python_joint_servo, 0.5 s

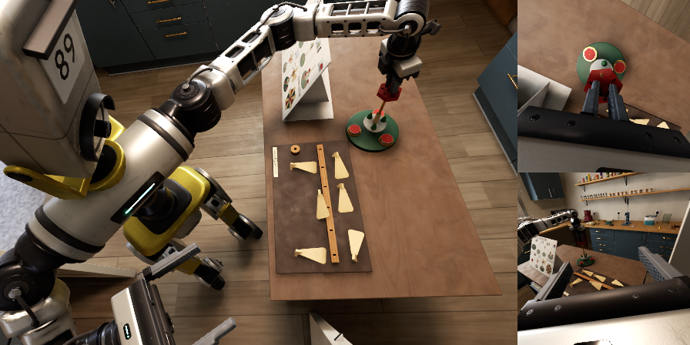R joints 38 33 -15 144 -102 60 -2, 332 -23 413, 32 94 -7, 94 -31 15, 110. L joints 94 92 -84 74 -97 92 34, 347 648 221, 10 12 -99, 78 -62 0, 15. Torso joints 476. Base. Camera 440 45 793, -37 27 -89, 78 61 -14
right.servo_j([0.660, 0.568, -0.259, 2.508, -1.782, 1.048, -0.030])
right.gripper.move(0.110)
left.servo_j([1.634, 1.599, -1.469, 1.299, -1.700, 1.603, 0.587])
left.gripper.move(0.015)
torso.move(0.476)
base.move(0.000, 0.000, 0.000)

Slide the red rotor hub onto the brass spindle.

left.servo_j([1.591, 1.611, -1.501, 1.312, -1.677, 1.530, 0.596])
left.gripper.move(0.009)
